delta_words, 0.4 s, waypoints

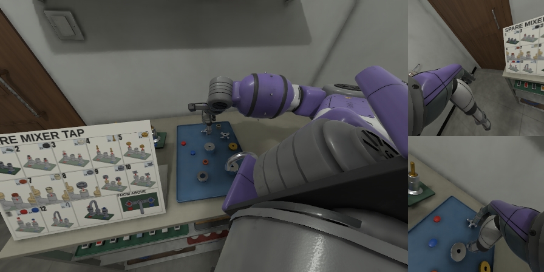R 14 360 452, 0 100 0, -16 0 99, 48, tips 15 15 124, 24 79 125, 6 79 125, -10 40 66. L -424 164 -171, 0 100 0, 86 0 -51, 96, tips 15 12 123, 21 -106 124, 4 -106 125, -13 -107 122. Base. Head -60 43. Camera 484, 0 68 74, 100 0 0

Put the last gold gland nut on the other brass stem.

R right 119 down 59 near 13 ccw 29 close 1t500500500i500500500m500500500r500500500 L left 1 E501500
